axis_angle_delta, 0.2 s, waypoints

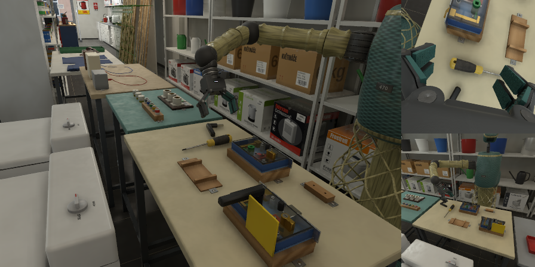R 752 -220 115, -1 58 -81, 100 2 0, 112. Camera 1216 625 452, -38 -83 -40, -91 41 2

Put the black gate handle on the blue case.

position: 0.2 -2.5 -0.6; rotation: 0.17 0.03 0.99 19.4
